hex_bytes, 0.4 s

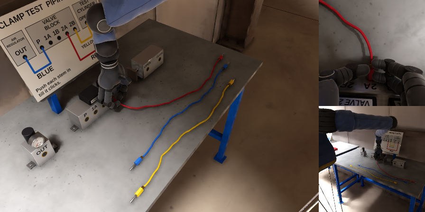R -174 767 750, 1 100 0, -59 0 -81, 3, tips 0 -16 159, 15 8 162, -15 11 161. Base. Camera 807, 0 73 69, 100 1 0

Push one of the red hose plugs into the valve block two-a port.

848804817800800800D9680069889E8009A287480096986B804800801
